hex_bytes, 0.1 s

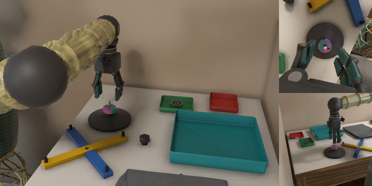R -106 500 1020, -1 100 0, -97 -1 23, 62. Base. Camera 614, 0 44 90, 100 -1 0

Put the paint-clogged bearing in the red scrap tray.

7FF7FC850800800800714800800800
